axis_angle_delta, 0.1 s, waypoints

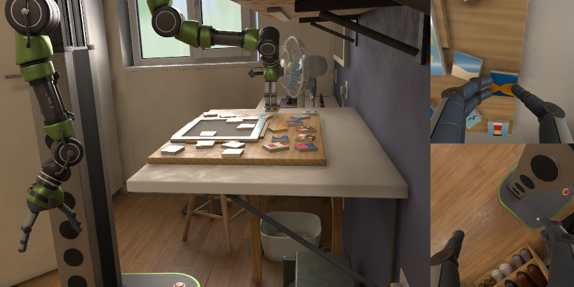R -104 -266 677, -8 10 -99, 67 74 3, 126, tips 0 -75 146, 12 74 147, -12 74 147. L 524 263 917, 0 -1 -100, 19 98 -1, 31, tips 0 24 145, 12 -24 147, -12 -24 147. Base. Camera 422 -1253 1166, -7 97 -25, 100 6 -5

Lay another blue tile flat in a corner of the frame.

right position: -0.1 0.0 0.0; rotation: 0.32 -0.89 -0.31 0.7; index: 0.0 0.0 0.0; middle: 0.0 0.0 0.0
left position: -3.5 -2.0 1.6; rotation: -0.24 -0.01 0.97 30.0; gripper: 1.6; thumb: 0.0 -1.4 -0.5; index: 0.0 1.1 -0.3; middle: 0.0 1.2 -0.4
base: 0.1 0.1 0.0
